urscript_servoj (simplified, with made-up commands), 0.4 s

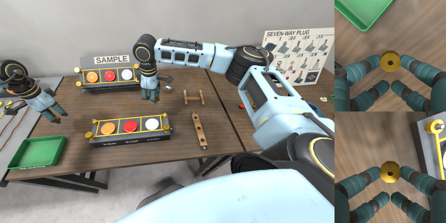R joints 88 34 -87 90 89 -92 -88, 506 -129 110, -1 0 -100, -81 59 1, 20, tips 18 -18 131, 19 18 131, -19 8 128, -19 -9 128. L joints 94 39 -100 68 -83 85 55, 582 263 92, -1 -1 -100, 90 44 -1, 20, tips 19 18 131, 19 -18 131, -19 -8 128, -19 9 128. Torso joints 688. Base. Camera 122 -29 529, 54 -25 -80, -41 -91 0
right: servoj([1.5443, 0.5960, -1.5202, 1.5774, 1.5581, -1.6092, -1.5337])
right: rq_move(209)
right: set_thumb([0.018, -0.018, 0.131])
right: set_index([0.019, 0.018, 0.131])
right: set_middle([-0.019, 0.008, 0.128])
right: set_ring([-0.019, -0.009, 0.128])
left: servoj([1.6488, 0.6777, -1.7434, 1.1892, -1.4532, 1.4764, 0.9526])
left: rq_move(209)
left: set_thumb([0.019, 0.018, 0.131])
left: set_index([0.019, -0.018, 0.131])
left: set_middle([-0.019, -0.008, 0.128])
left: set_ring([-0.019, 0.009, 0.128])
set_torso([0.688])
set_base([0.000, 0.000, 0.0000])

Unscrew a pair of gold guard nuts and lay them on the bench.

right: servoj([1.4052, 0.5540, -1.5593, 1.4873, 1.4366, -1.4807, -0.4990])
right: rq_move(244)
right: set_thumb([0.018, -0.011, 0.128])
right: set_index([0.019, 0.009, 0.128])
left: servoj([1.5069, 0.6476, -1.7574, 1.1139, -1.5122, 1.3429, 0.1634])
left: rq_move(243)
left: set_thumb([0.019, 0.012, 0.129])
left: set_index([0.019, -0.008, 0.127])
left: set_ring([-0.019, 0.008, 0.128])
set_base([0.000, 0.000, -0.0002])
